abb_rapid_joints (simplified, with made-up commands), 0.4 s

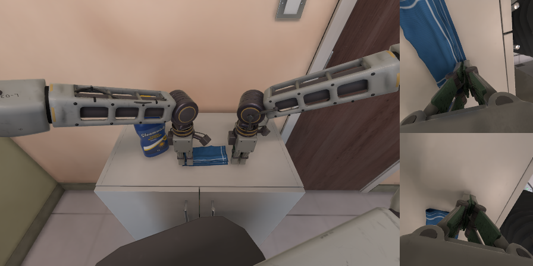R joints -39 121 23 128 -82 59 -16, 425 -291 28, 0 1 -100, -94 35 0, 0. L joints 103 5 -112 90 104 -69 150, 487 -113 29, 0 0 -100, -94 34 0, 2. Torso joints 251. Camera 103 -30 541, 68 -24 -70, -33 -94 0
T_ROB_R: MoveAbsJ [-39.1,121.4,23.2,128.5,-82.3,59.4,-16.5], v10, fine, tool0;
T_ROB_R: g_MoveTo 0.0;
T_ROB_L: MoveAbsJ [103.2,4.6,-112.3,89.7,104.0,-69.3,150.1], v10, fine, tool0;
T_ROB_L: g_MoveTo 1.6;
Set_torso [251.5];

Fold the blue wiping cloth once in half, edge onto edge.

T_ROB_L: MoveAbsJ [103.2,5.1,-112.4,90.8,103.6,-69.1,150.7], v20, fine, tool0;
T_ROB_L: g_MoveTo 22.7;
